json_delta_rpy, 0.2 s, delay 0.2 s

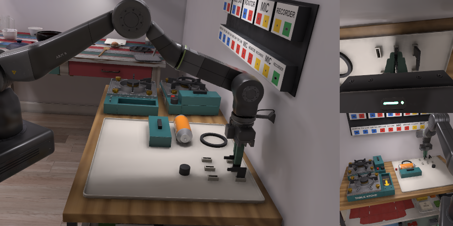R 350 -677 46, 3 -4 -100, -86 -51 0, 5. Base. Camera -517 -817 532, 85 37 -39, 43 -90 10

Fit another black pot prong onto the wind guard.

{"arm": {"position": {"x": 19.2, "y": 37.4, "z": 13.7}, "rotation": {"roll": 0.1, "pitch": 0.5, "yaw": 8.4}, "grip": 0.00}}
